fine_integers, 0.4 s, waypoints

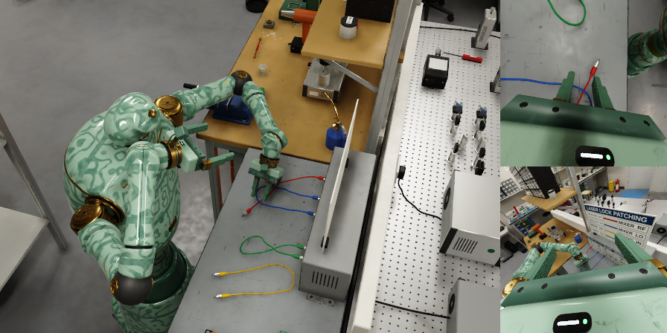R 367 -46 565, 54 79 -29, 81 -58 -8, 110. L 406 190 77, -9 -51 -86, -98 18 0, 34. Base. Camera 752 -866 1475, -22 63 -75, 95 32 -1
36706,-4636,56549,-19247,-9152,-13652,11000,40645,18973,7713,17191,-20619,4815,3356,0,0,0

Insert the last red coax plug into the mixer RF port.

36713,-4633,56545,-19242,-9153,-13655,11000,38043,17311,5196,14394,-22238,4105,3356,10,-2,-2
